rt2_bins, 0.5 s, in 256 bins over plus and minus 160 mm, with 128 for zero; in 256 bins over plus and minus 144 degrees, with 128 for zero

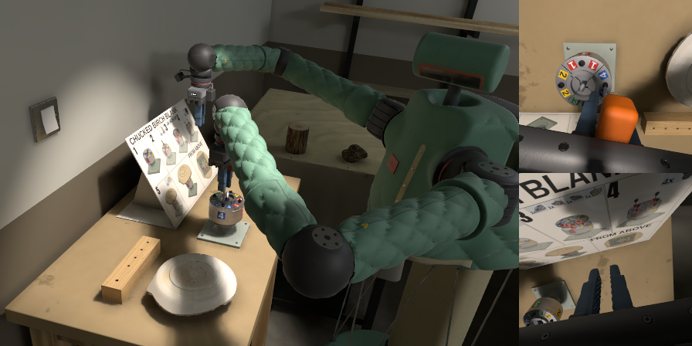R 706 -358 241, 0 0 -100, -43 -90 0, 14. L 662 -27 182, 0 0 -100, 60 80 0, 19. Camera 823 977 739, -22 -87 -45, -98 20 10

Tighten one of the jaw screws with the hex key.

0 128 128 128 128 128 128 223 128 128 131 128 128 179 255
